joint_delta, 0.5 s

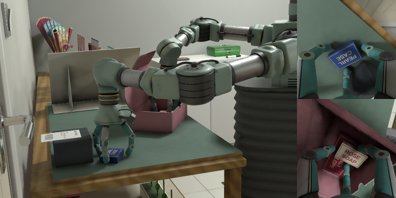R joints 99 8 -105 91 -113 90 56, 502 24 55, 9 0 -100, -100 0 -9, 67, tips 0 -41 146, 36 21 147, -36 21 147. L joints 77 53 -74 75 -143 118 78, 549 445 32, -2 9 -100, -13 99 9, 86, tips 0 51 147, 44 -25 146, -44 -25 146. Torso joints 242. Base. Camera 90 1405 439, 32 -92 -23, -95 -32 -4

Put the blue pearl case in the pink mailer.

R577499528466560560429504t500497501i502501500m498501500 L500500500500500500500501t500499500i500500500m500500500 B500500500
